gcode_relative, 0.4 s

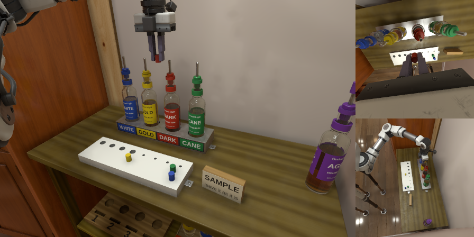R 730 27 321, 0 0 -100, 9 -100 0, 16. Base. Camera 176 -319 457, 78 40 -48, 44 -90 -4

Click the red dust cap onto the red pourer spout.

G91 G1 X29.1 Y-16.9 Z11.7 A0.0 B0.0 C0.0 S0.0
